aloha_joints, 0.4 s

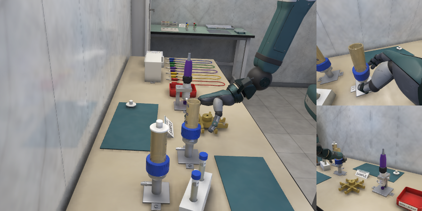R joints -15 26 138 -40 59, 537 168 112, 33 62 -71, 88 -47 0, 64, tips 15 8 124, 21 88 125, 3 85 125. Torso joints 588. Base. Camera 591 935 514, 9 -91 -41, -99 -12 4
[-0.266, 0.456, 2.415, -0.702, 1.026, 0.66, 0.015, 0.008, 0.124, 0.021, 0.088, 0.125, 0.003, 0.085, 0.125, 0.588, 0.000, 0.000, 0.000]

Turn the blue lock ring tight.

[-0.250, 0.505, 2.308, -0.641, 1.028, 0.55, 0.015, 0.008, 0.124, 0.021, 0.085, 0.125, 0.004, 0.086, 0.126, 0.588, 0.000, 0.000, 0.001]
